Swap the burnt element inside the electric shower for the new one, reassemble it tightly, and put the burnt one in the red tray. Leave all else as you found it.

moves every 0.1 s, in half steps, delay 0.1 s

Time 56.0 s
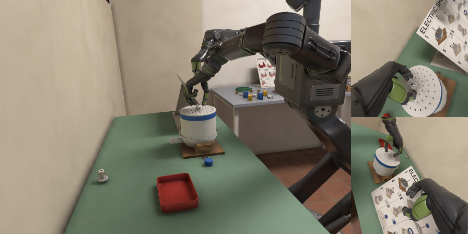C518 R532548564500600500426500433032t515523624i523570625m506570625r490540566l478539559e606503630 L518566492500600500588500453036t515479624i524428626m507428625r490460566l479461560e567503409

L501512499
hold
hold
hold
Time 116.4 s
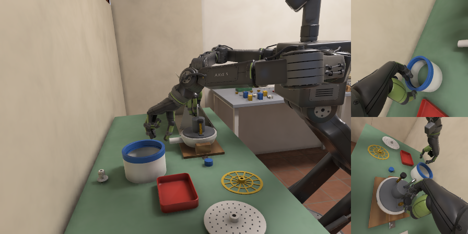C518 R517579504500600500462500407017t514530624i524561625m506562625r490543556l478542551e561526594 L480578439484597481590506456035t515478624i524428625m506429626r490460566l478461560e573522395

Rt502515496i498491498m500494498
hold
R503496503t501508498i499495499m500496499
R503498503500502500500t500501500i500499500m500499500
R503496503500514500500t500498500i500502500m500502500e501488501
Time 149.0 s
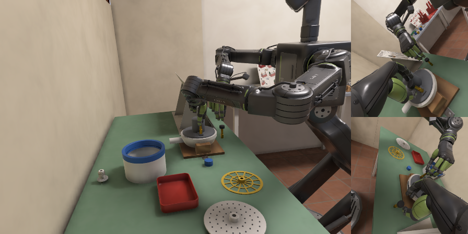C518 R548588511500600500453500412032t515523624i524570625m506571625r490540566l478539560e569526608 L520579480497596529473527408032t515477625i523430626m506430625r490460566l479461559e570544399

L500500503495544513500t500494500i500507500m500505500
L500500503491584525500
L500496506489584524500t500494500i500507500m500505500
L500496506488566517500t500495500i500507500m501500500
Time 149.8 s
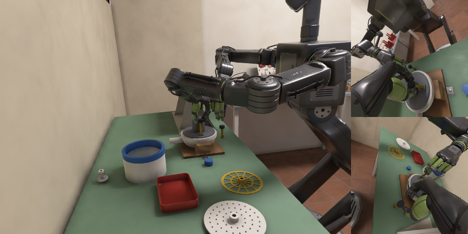C518 R548587512500600500453500412032t515523624i524570625m506571625r490540566l478539560e569526608 L520579480498597522413509451019t516471625i524438626m506435625r490460566l479460559e557540418

L501498501501490499500r500500497
L503496503500464492500t500478492i498512496m500511496r500500497l501500498
L503498503502432485500l501499498e527510447
L503498503504408480500r500500497l501499498
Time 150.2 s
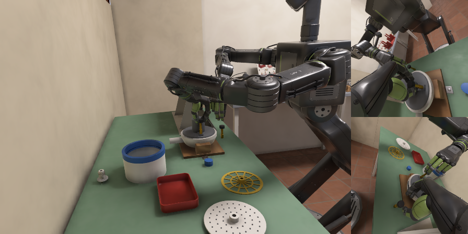C518 R548588511500600500453500412032t515523624i524570625m506571625r490540566l478539560e569526608 L520579480498598522422512438017t516469624i524439626m506436625r491460562l479460556e560541412

L504498502504398477500t501479493r500500497l500500498
L501498501505396476500e561504422
L500496503502404479500t502482495i498510497m499511496r499499497l500500498
L498496504499410482500t503486495i498508497m499509496l500499498e540470452
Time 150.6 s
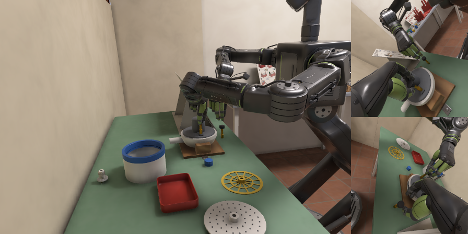C518 R548587511500600500453500412032t515523624i524570625m506571625r490540566l478539560e569526608 L520579480498598521488521403016t514468624i524439626m506435626r491460559l479460553e572542396

L498496504495418483500t503484495i498510497m500511496
L498496504489426485500t503484495i498509497m500510496r500499499l500499499e509456486
L498496504485432490500t502483495i498510496r500498499
L500496503485432490500l500499499e488456511
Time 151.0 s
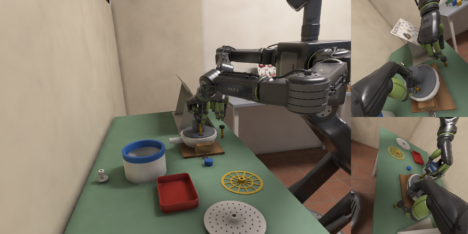C518 R548588512500600500453500412032t515523624i524570625m506571625r490540566l478539560e569526608 L520579481498599512547511412017t515469624i525439626m506436625r490459557l478459552e575533392

L500496503488432492500t502481494
L501496501487432495500t502479493i497510497m500510497e478468523
L500494500489426497500t503478492i497511496
L500496500494414497500
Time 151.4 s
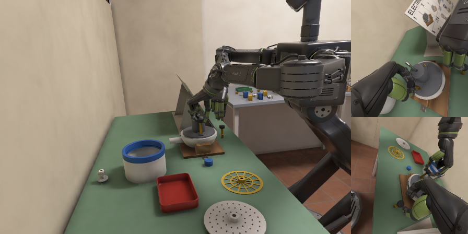C518 R548588512500600500453500412032t515523624i524570625m506571625r490540566l478539560e569526608 L520579481500600501584501446016t515469624i524440625m507436625r490457556l478458551e570526397

L500496497501404499500m499511496
L500496497507398499500
L502496496513396496500e458500564
L500496494520394492500
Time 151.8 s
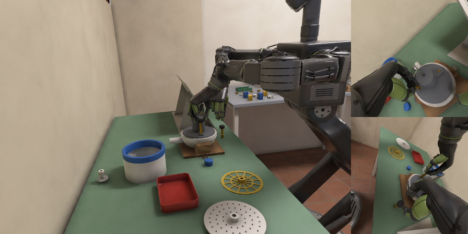C518 R548588512500600500453500412032t515523624i524570625m506571625r490540566l478539560e569526608 L520579481500600504599500516016t516469624i524440625m506437625r490457556l478458551e561526409

L502498493524394491500e473510550
L503498494523396487500t501477492m500508497e477482552
L503498494520404484500t500480493i499509497m500506498e483464546
L504498496512442489500t500482495i499507498m500505500
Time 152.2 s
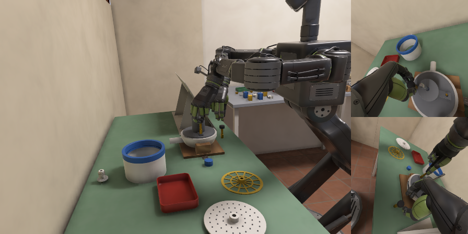C518 R548588512500600500453500412032t515523624i524570625m506571625r490540566l478539560e569526608 L519579481498598519558485580016t516471625i524440625m506438624r490457556l478458551e556523419

L504496499t500483495i499506498m500504500
Lt501481494
L504498499t501479493i498508498m500507498
Lt501484495i498506498m500505498
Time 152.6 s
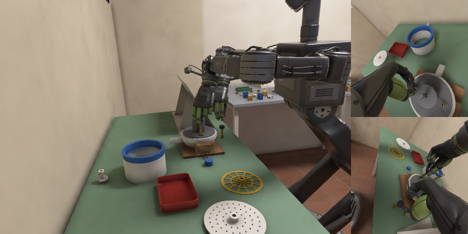C518 R548588512500600500453500412032t515523624i524570625m506571625r490540566l478539560e569526608 L519579481497598522543482588017t515471625i524440625m506437624r490457556l478458551e556522420

L504498499501504501500t500495499i500502500m500502500
L504498499501512501500t500502500i500499500m500499500
L504496499503528506500t500504500i500497500m500496501
L504496499501548510500t499506499i500493499m500494500
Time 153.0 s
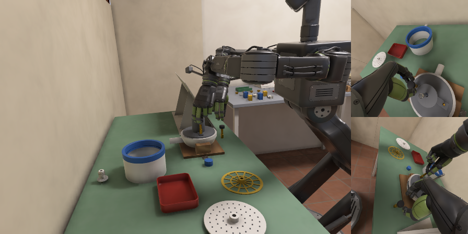C518 R548588512500600500453500412032t515523624i524570625m506571625r490540566l478539560e569526608 L519579480497597522552482584021t516473625i525438626m506436625r490457556l478458551e557522418

L503494500490574512500t499506499i500490499m500490500r500502503l500501501e520486462
L503492503475594515500t500503499i499492499m500495500r500502506l501502505
L503492506469602510500i499496500m500499500r500501505l500502504
L504494507470602506500t500499500r500500503l501502506e522488465
